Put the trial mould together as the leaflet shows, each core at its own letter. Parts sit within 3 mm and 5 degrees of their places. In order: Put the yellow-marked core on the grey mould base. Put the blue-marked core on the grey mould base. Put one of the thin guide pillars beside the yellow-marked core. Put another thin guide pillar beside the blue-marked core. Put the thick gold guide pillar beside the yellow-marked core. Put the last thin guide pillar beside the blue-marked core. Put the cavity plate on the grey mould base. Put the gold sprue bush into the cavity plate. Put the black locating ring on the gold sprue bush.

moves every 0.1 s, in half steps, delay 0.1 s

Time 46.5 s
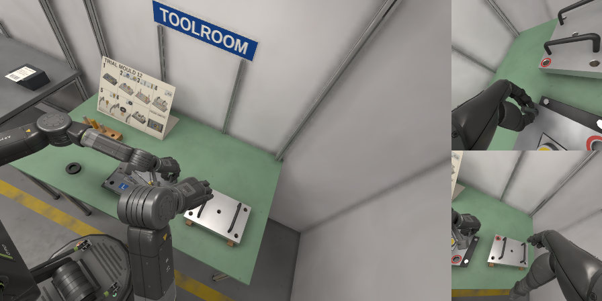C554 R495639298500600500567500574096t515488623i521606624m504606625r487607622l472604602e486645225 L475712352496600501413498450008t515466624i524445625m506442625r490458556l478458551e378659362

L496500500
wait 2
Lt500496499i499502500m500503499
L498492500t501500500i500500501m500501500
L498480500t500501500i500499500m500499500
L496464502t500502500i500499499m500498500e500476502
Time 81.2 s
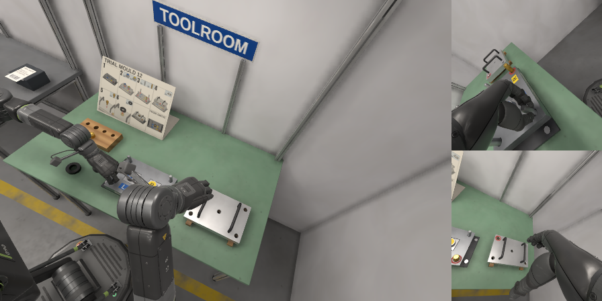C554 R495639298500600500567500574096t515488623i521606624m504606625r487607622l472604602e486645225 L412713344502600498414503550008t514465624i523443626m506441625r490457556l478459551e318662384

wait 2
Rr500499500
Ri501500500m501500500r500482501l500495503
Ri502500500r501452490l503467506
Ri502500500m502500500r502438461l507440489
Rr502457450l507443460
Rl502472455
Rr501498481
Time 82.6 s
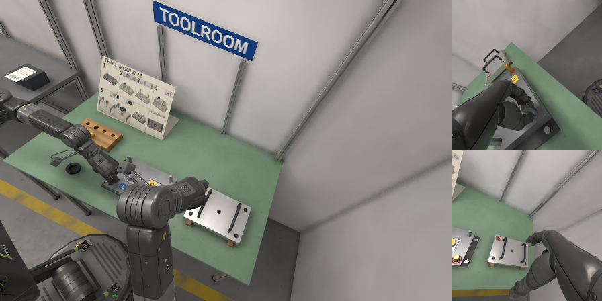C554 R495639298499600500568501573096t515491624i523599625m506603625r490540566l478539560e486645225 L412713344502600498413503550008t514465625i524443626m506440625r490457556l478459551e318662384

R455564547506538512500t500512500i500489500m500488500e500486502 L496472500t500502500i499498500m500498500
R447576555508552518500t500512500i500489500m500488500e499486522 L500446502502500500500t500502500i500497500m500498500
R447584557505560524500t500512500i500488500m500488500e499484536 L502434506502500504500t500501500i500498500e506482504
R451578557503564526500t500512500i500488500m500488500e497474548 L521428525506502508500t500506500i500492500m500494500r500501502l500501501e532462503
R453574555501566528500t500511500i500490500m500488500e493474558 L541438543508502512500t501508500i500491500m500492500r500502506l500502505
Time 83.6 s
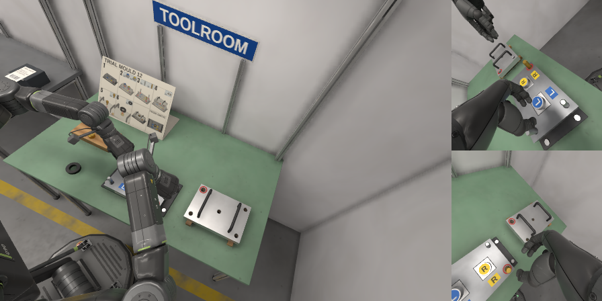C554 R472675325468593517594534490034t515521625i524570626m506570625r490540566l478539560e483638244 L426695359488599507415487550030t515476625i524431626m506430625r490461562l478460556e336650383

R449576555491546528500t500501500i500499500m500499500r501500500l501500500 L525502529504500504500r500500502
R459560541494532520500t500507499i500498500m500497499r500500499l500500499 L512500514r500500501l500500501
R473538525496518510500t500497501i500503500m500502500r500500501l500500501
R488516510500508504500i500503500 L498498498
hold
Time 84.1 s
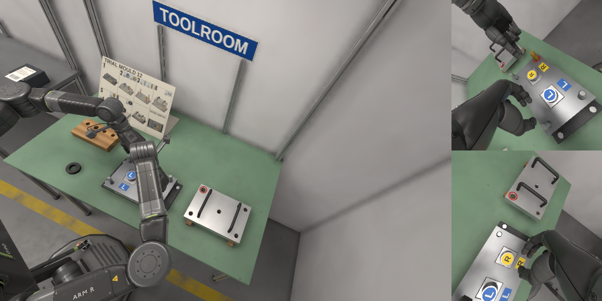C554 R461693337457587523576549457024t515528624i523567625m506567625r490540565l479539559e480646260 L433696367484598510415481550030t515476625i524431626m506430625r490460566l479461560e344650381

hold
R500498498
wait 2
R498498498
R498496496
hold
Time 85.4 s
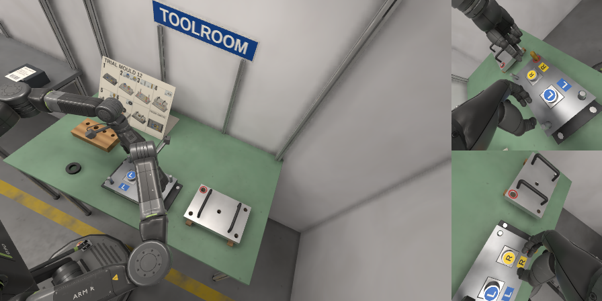C554 R460693337457587524575550456030t515524624i524569625m506569625r490540566l479539560e480647260 L433696366485598510415482550030t515476625i524431626m506430625r490460566l479461560e344650381

B506477505
B508468506
B510461507
B512455509
B514449510
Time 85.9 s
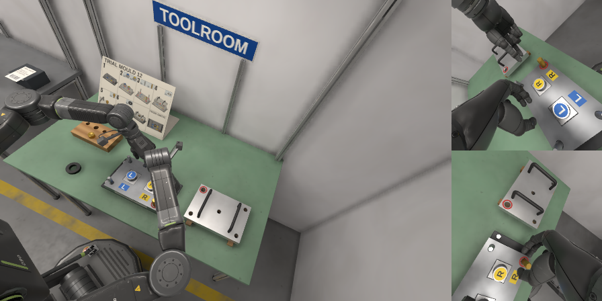C554 R474693331456587523576550458030t515524624i524569625m506569625r490540566l479539560e493647256 L446696360484598510414481548030t515476625i524431626m506430625r490460566l479461560e355650374

B515444510
B516441511
B516438512
B517436512
B517435512
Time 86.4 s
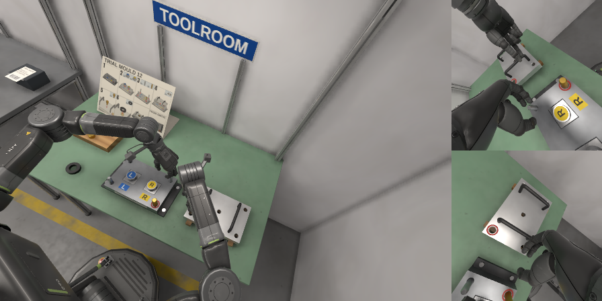C554 R497693323455587522577550461030t515524624i524569625m506569625r490540566l479539560e521647247 L468696350484598509412482545030t515476625i524431626m506430625r490460566l479461560e379650359

B517436512
B516438512
R498498498 B516442511
B515444511
B513450509
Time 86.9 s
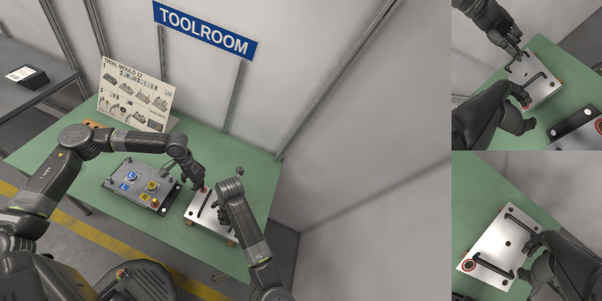C554 R529693312454587520579550465030t515524624i524569625m506569625r490540566l479539560e554647239 L499696338483598508410481540030t515476625i524431626m506430625r490460566l479461560e407650344

B511456508
B510462507
B508470506
B506478504
B504486503
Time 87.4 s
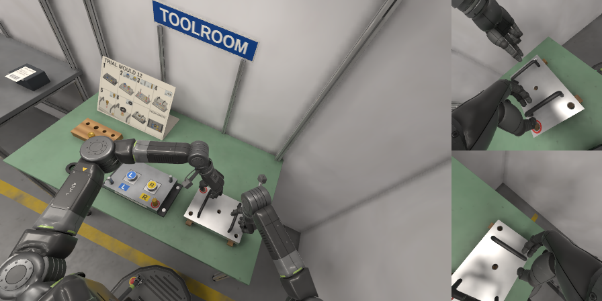C554 R548693306453587518580550467030t515524624i524569625m506569625r490540566l479539560e576647234 L516696331483598508409481538030t515476625i524431626m506430625r490460566l479461560e425650335

B502494501
hold
hold
hold
hold
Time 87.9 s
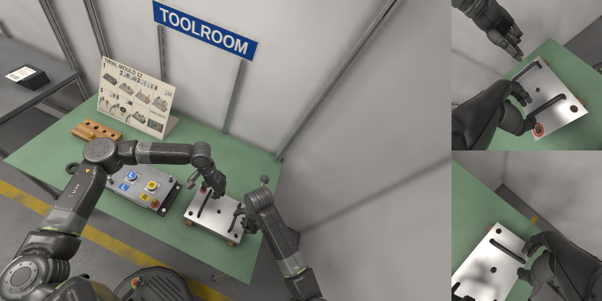C554 R549693306454587518580550467030t515524624i524569625m506569625r490540566l479539560e579647233 L518696331483598508409482537030t515476625i524431626m506430625r490460566l479461560e428650334

hold
hold
hold
hold
R498506500 L498506498
R498520500 L500516500
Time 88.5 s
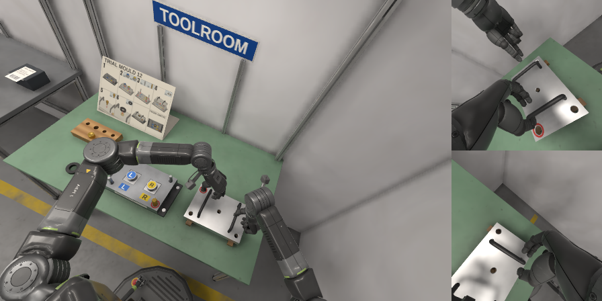C554 R549693306454587518580550467030t515524624i524569625m506569625r490540566l479539560e579647233 L518696331483598508409481537030t515476625i524431626m506430625r490460566l479461560e428650333

R498540502 L500534502
R494556506 L498548504
R488564510 L494556502
R482560510t500503500i500498500m500498500 L492552502t500496500i500504500m500503500
R480544506t500505500i500496500m500496500 L494540502t500494500i500506500m500505500
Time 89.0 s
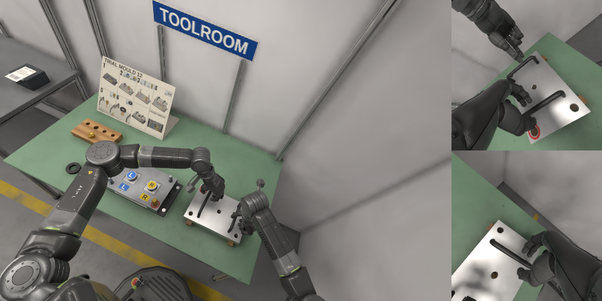C554 R548705307453587518580550467030t515524624i524569625m506569625r490540566l479539560e579653234 L518706332483598508409481537030t515476625i524431626m506430625r490460566l479461560e428655334

R486528504t500505500m500496500 L494524500t500494500i500506500m500505500
R492512500t500505500i500496500m500496500 L498510498t500495500i500506500m500505500
Rt500504500i500496500m500496500 L498502498t500495500i500506500m500505500
Rt500504500i500496500m500496500 Lt500495500i500506500m500505500
Rt500504500i500496500m500496500 Lt500495500i500506500m500505500
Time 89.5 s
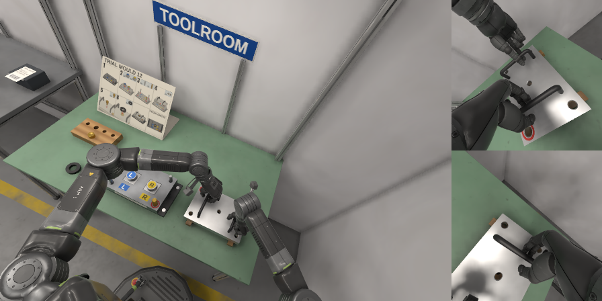C554 R545712309454587518580550467017t515531624i524564625m506563625r490540566l479539560e578657236 L517712332483598508409481537014t515468625i524440626m506438625r490460566l479461560e427658334

Rt500504500i500496500m500496500 Lt500495500i500507500m500505500
Rt500504500i500496500m500496500 Lt500495500i500506500m500505500
Rt499504500i500496500m500496500 Lt500494500i500502499m500505500
Rt499504500i500496500m500496500 Lt500495500i499503499m500505500
Rt500505500i500495500m500496500 Lt501491496i497512496m500504497
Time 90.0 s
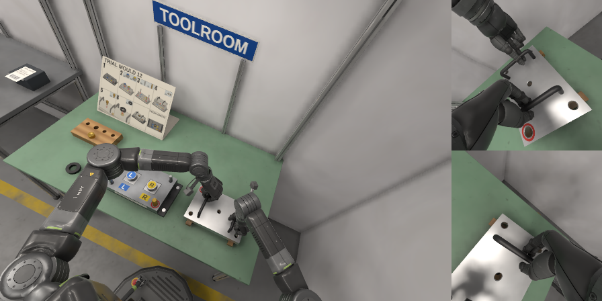C554 R546712309453587518580550467005t515537624i524558625m506557625r490540566l479539560e578657236 L517712332483598508409482537002t515461625i525443627m506446626r490460566l479461560e427658334

Rt500505500i500495500m500495500 Lt503474487i495520492m499510493r500500498l500499498
Rt500503500m500498500 Lt506460476i493527487m499515489r500500497l501500497
Rt501513495i499495497m500496497r500500499l500500499 Lt506458473i492528486m499515490r500500497l501499497
Rt504529485i497487493m499489493r500500497l500500497 Lt506460475m500512492r500500497l501499497
Rt507541473i495481489m499483488 Li493524488r500500497
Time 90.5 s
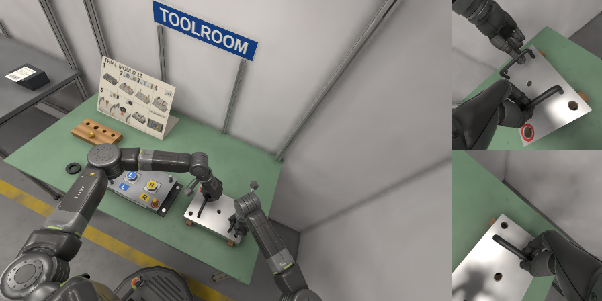C554 R545712309453587518580550467000t515541625i524553625m506552625r490540566l479539560e578657236 L517713332483598508409481537000t516457623i524448626m505453621r490460563l479461557e427659334

R500494498t506538475i495481490r500500497l501500497 L498490498r500500497l500500498
R502484498t506536477m500486491r500500497l501501498 L498482498t505463477r500500497l500500498
R506474498500498498500t505533478i495480490r500500497l501501498 L498472496500498500500
R510470502500486498500t506534478i495479489r500500497l500500498 L494466492500488498500i492526486r500499497l500499498e490476502
R514466508502474500500i495478489r500500497l500500498 L488464486502476498500
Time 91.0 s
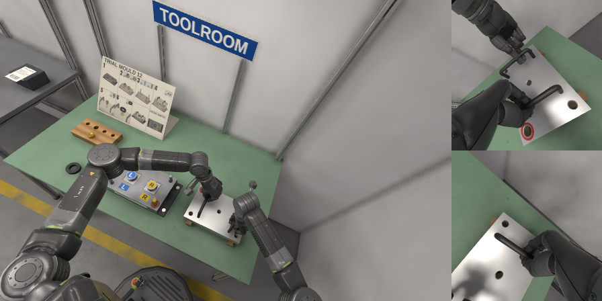C554 R545712309453587517580550467000t515547622i523553624m505548622r490540562l479540556e577656237 L517713332482598507409481537000t516456623i525447626m505454621r490460559l479460554e427658334

R514468514502466500500t505533479m499486491l500500498 L484468480502468498500
R518464518502464498500m499486490r500501498l500501498 L487464476502464498500t504464478i492525488m500512492r499499499l500499499
R517466522502462498500e490482516 L489466476500462496500
R515470524502460498500e488482518 L491470476500460496500
R511476524502460498500r499501499l500501499e486488520 L491476474500460498500t503465478i491528486m499513491r500498499l500500499
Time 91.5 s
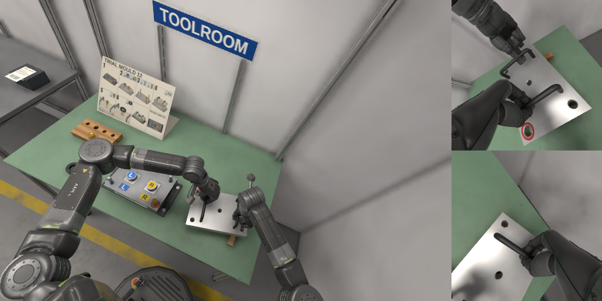C554 R548708313450587503586550491000t516547622i524553625m506548622r490541558l479541552e576654238 L514708328481598502402481510000t516455622i525446627m505454621r490459557l478458552e422653334

R511474526504462498500e486490518 L493474474502462498500
R509474526504462498500e483490522 L495476474502462498500
R507478526502460498500m498485490r500501499e481492522 L497478472502462498500
R505482526502460498500e479494524 L499484472500462498500
R503484526502460498500e477496525 L501486472500462498500
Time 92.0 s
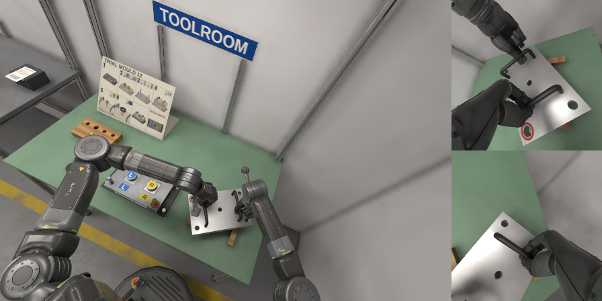C554 R549706318451586488585550517000t516547622i524553625m506548622r490541557l478542551e572653243 L512707322481598496404481479000t516455622i525446627m506454621r490457556l478458551e421650334

R501486526504460500500t504532480m498485489r500501499e479496522 L503488472502462498500
R497488526504460500500e477498523 L503488470502462498500
R495488526504460498500e475498525 L507488472502462498500
R495486526502462498500e471498527 L509488472500462498500t503466479
R493488526502462498500e469498527 L511490472500462498500
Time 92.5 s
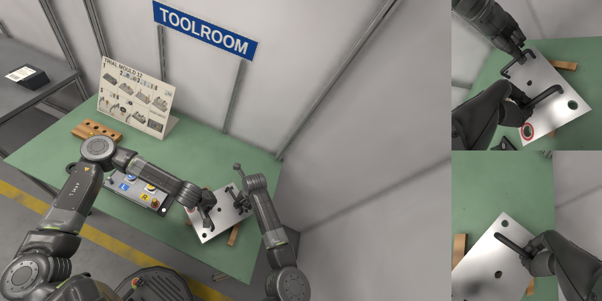C554 R548708324459586470572551548000t516547622i524553625m506547622r490543556l478542551e567653248 L513708315484598490419481445000t516455623i525446627m506454621r490457556l478458551e426648334

R489490526504460500500e471498523 L511492472502462498500
R487492522504462500500e471500525 L511494474502464498500
R490494518502468498500e474502517 L511496478500470500500
R494500510502482498500t503531481m498484489e482506512 L506502486500482500500t502466479i491527486m498513490
R498506502e492508506 L502508490
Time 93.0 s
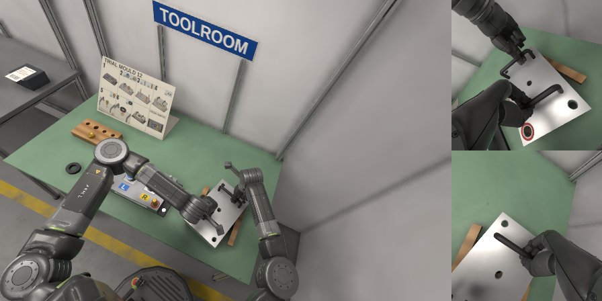C554 R546709330471586458552551568000t516547622i524553625m506547622r490543556l478542551e561654254 L516710309488598485441481422000t517455623i525446627m506454621r490457556l478458551e436648332

R500502500e496504500 L500502494502500498500
Re494498504 Li491525488m498514490
Rm498485488
hold
Ri494479489
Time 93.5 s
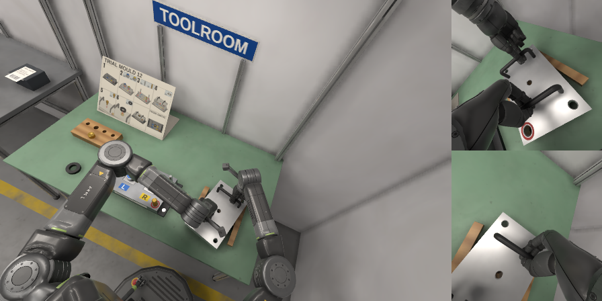C554 R546712330472586458550550570000t516547622i524553624m506547621r490543556l478542551e560656254 L516712308489598485444481419000t517455623i526446627m506454621r490457556l478458551e437650332

R500498498t501517492i497489496m499492495 L500496496t500482491i495514494m499507495
R500500498t500501500i499500500m500500501 L500498496t500499500i500501500m500501500
R500500500t500499500i500501500m500501500 L498498496t500501500i500499500m500499500
Rt500499500i500501500m500502500 Lt500501500i500498500m500498500
R500500498t499499499i500502499m500502499 Lt499501499i499500499m500498499
Rt499495500i500504500m500506501r500499502l500499501 Lt499502500i500497500m500497500
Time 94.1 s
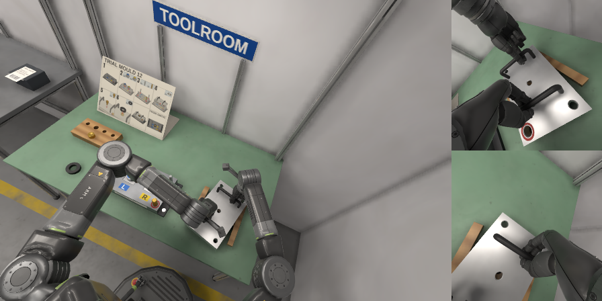C554 R546712330472587459551550570000t517544623i524554625m506548622r490543556l478542551e560656255 L516713309490598485444482419000t517458623i527442628m506453621r490457556l478458551e437650332

R498496496t498488501i501510501m500514503r500499504l501498503 Lt498510500i500491497m500488502r500502504l500501503
Rt498484502i500512501m500517504r500497504l501497504 L498494494t498519501i498487496m501478504r500501503
R500488500t499493501i499504500m500507502r500499505l501499505 L498488498t499507501i498495497m500491503
R506478504t500492501i499505500m500507501 L500478502t499506501i498496500m500494502r500501505l501502503
R516462502t500494500m500505500r500500502l500500503 L496460512t500504501i499498501m500496501l501501503
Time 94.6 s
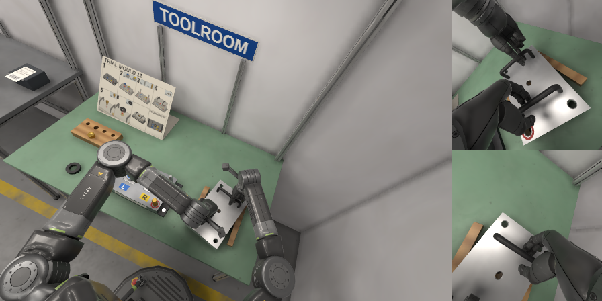C554 R546712330472587459551550570020t515530624i524566625m506564625r490540561l479539555e560656255 L516712308489598485443482420024t515473624i524433624m507435624r490458559l478459553e437650332

R532444497502498498500r500500502 L487440526498500500500t500504500r500500504
R549438477506498496500r500500502l500500502e533464475 L471436543494498502500r500500502l500500502
R563450452508500492500r500500502 L451448561490498504500r500500502
R560468423510500490500r500500502 L446466579488498504500l500500502
R542480405512498490500 L454480593484498502500e428504506
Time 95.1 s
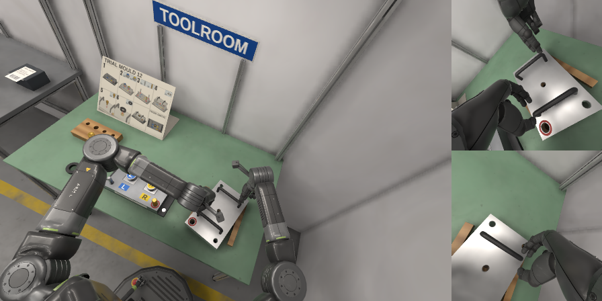C554 R556700327475589461552546572029t515524624i524569625m506569625r490540564l479539559e566649249 L511700317488598481444478420030t515475624i524431625m506431625r490459564l478461557e428645333

R508488400514498490500e574492398 L482490598482498504500r500501501l501500502e466504501
R472492401514500488500 L518496596482498504500e512510500
R440494415514498486500 L554500583482498504500e562512497
R416504436514498488500 L578508564482496504500e592510490
R401508464514498488500 L593510536484496504500e610510481
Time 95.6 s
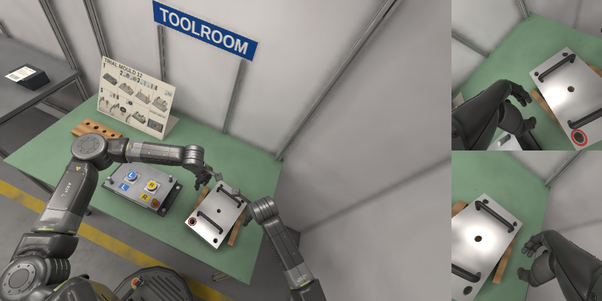C554 R556698304485595473555530578030t515524624i524569625m506569625r490540566l479539559e584647226 L510697340486593466446464424030t515475624i524431625m506431625r490460566l479461560e424646334

R392508491512498488500 L604512506486498502500
R396514512510500490500 L598518482488498502500
R401514524508500492500 L593518470490498502500
R421510524506500494500 L573514468492498502500
R448506519504500496500 L551508473
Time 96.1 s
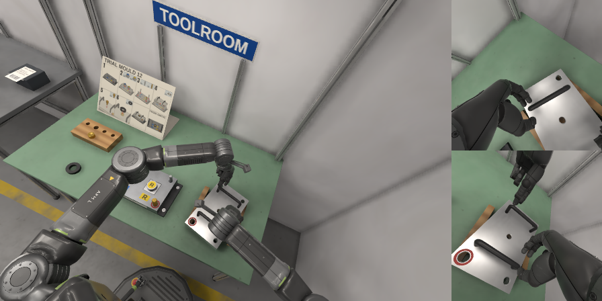C554 R531701302495599484557516581030t515524624i524569625m506569625r490540566l479539559e578647236 L534701343485587453449452429030t515475624i524431625m507431625r490460566l479461560e452650326

R472502509 L526502485
R486500502 L510500490
hold
hold
hold
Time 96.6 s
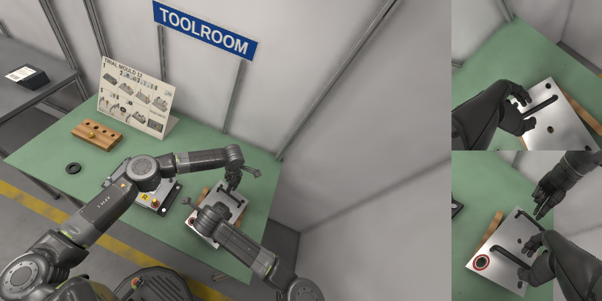C554 R524702305497599486557514581030t515524624i524569625m506569625r490540566l479539559e573648242 L542702339484586451449451429030t515475624i524431625m507431625r490460566l479461560e460651322

R500504498 L498502498498500500500
R500510498 L498510498498498500500
R498520498500498500500 L496520494
R496526496 L492526490500498500500
R496532494 L490530486
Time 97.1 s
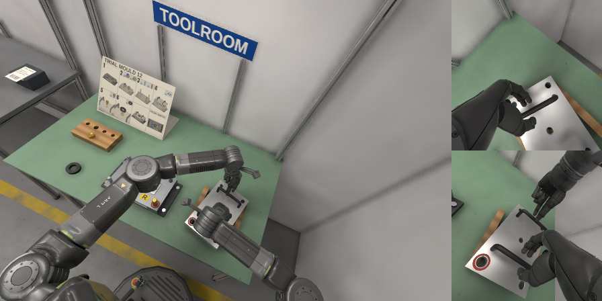C554 R524705305497599486556514581030t515524624i524569625m506569625r490540566l479539559e573649242 L541706338485585450450450429030t515475624i524431625m507431625r490460566l479461560e460653322

R498532494t500503500i500497500m500498500 L492530486t500498500i500503500m500503500
R498524496t500505500i500495500m500496500 L494522486t500496500i500505500m500505500
R498514496i500495500m500496500 L496512490t500496500i500505500m500505500
R498504498t500504500i500494500m500496500 Lt500496500i500505500m500506500
Rt500504500i500494500m500496500 L498500498t500497500i500505500m500505500
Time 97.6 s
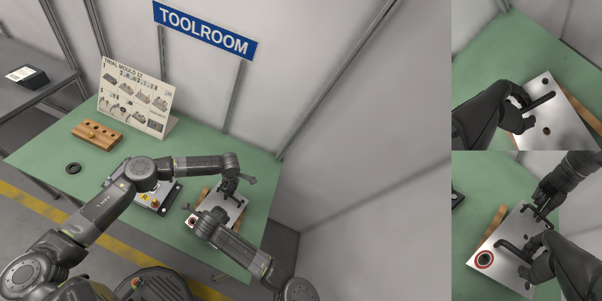C554 R523712304497599486556514582021t515529624i524564626m506565625r490540566l479539559e573653242 L540712336485585450450450429021t515472624i524436626m506436625r490460566l479461560e458656324

Rt500504500i500494500m500496500 Lt500497500i500505500m500506500
Rt500504500i500494500m500496500 Lt500497500i500506500m500506500
Rt500504500i500494500m500496500 Lt500496500i500506500m500506500
Rt500504500i500494500m500496500 Lt500496500i500506500m500506500
Rt500504500i500495499m500495500 Lt500496500i500506499m500506499
